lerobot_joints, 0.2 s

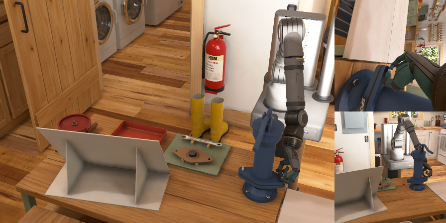R joints -3 25 15 125 42 -21 -87, 512 92 78, 36 -45 -82, 75 67 -4, 3, tips 16 28 90, 15 49 91, 5 38 53. Torso joints 565. Base. Camera 1649 198 1035, -77 -36 -53, -41 91 -2
{"j1.pos": -2.9, "j2.pos": 24.7, "j3.pos": 15.2, "j4.pos": 124.7, "j5.pos": 42.4, "j6.pos": -21.2, "j7.pos": -87.0, "grip.pos": 4, "thumb_x.pos": 15.5, "thumb_y.pos": 28.1, "thumb_z.pos": 89.9, "index_x.pos": 15.5, "index_y.pos": 49.4, "index_z.pos": 91.5, "middle_x.pos": 5.5, "middle_y.pos": 37.9, "middle_z.pos": 53.0, "t1.pos": 565.1, "forward.pos": 0.0, "left.pos": 0.0, "turn_left.pos": 0.0}

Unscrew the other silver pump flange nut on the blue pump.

{"j1.pos": -2.0, "j2.pos": 24.8, "j3.pos": 15.8, "j4.pos": 124.8, "j5.pos": 40.4, "j6.pos": -21.4, "j7.pos": -86.1, "grip.pos": 4, "thumb_x.pos": 15.5, "thumb_y.pos": 27.1, "thumb_z.pos": 89.9, "index_x.pos": 15.5, "index_y.pos": 50.4, "index_z.pos": 91.5, "middle_x.pos": 5.5, "middle_y.pos": 37.7, "middle_z.pos": 53.7, "t1.pos": 565.1, "forward.pos": 0.1, "left.pos": 0.0, "turn_left.pos": 0.0}
